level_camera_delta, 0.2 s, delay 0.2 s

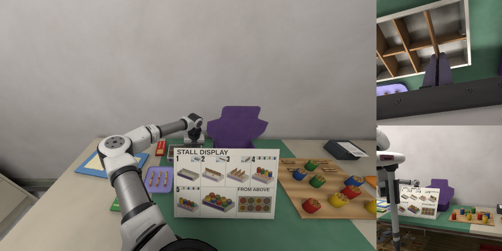R 32 570 525, 0 100 2, 100 0 2, 2. Base. Camera 1482, 0 58 81, 100 0 0

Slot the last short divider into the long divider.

R500511502497500500498 B500500500
